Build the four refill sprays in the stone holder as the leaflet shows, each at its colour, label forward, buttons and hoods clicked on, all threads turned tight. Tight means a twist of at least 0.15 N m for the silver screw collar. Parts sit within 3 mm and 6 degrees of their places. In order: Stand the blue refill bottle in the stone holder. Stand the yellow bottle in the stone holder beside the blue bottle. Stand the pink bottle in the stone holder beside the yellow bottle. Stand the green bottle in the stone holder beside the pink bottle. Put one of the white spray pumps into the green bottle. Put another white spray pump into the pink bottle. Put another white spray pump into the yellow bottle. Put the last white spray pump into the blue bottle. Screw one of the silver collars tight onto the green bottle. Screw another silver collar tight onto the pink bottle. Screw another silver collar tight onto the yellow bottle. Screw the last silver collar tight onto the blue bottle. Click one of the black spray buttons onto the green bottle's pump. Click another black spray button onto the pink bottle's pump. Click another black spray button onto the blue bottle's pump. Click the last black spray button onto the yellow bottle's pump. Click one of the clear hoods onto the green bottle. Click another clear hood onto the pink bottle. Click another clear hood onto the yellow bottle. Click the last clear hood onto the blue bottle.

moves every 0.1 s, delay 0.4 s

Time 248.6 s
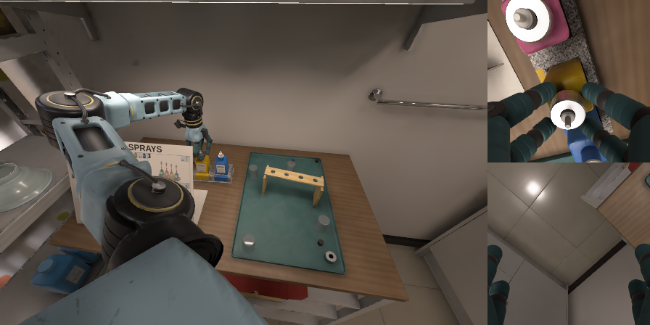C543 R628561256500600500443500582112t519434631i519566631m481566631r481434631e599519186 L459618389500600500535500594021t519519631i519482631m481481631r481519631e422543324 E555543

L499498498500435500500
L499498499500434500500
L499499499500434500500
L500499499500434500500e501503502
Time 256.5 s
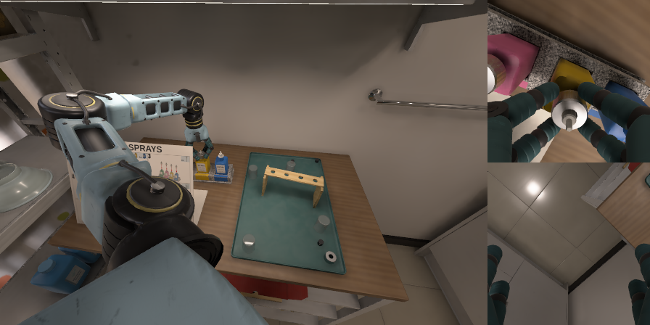C543 R628561256500600500443500582112t519434631i519566631m481566631r481434631e599519186 L459619389500600500591500542015t519515630i519484631m481485630r481516630e423544324 E555543

L500498499500434500500e501503502
L499499499500435501500
L499499499500435500500
L500499499500435500500
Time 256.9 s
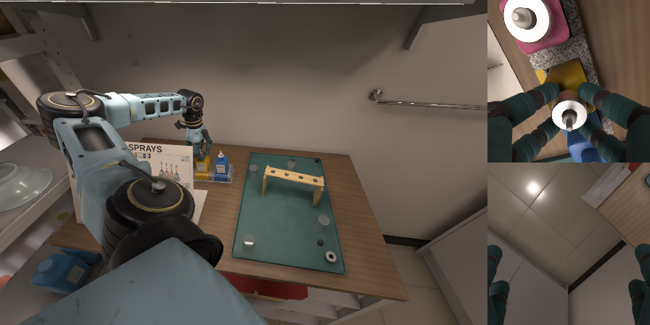C543 R628561256500600500443500582112t519434631i519566631m481566631r481434631e600519186 L459618389500600500535500594015t519515630i519484631m481485630r481516630e423543324 E555543

L500499498500434500500
L500499498499434500500
L500499498500434500500
L500498499500435500500e501500501
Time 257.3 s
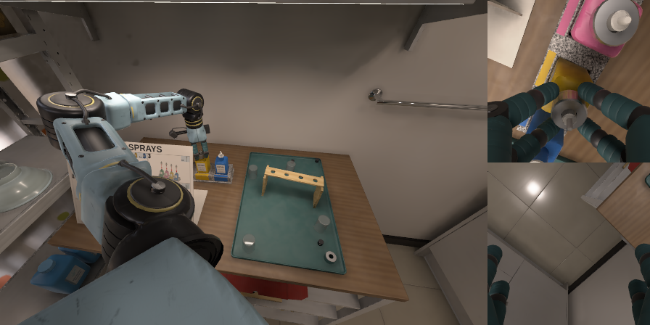C543 R628561256500600500443500582112t519434631i519566631m481566631r481434631e600519186 L459618389500600500459500591015t519515630i519484631m481485630r481516630e423543324 E555543

L499499499500446500500
L499499499500467500500
hold
hold
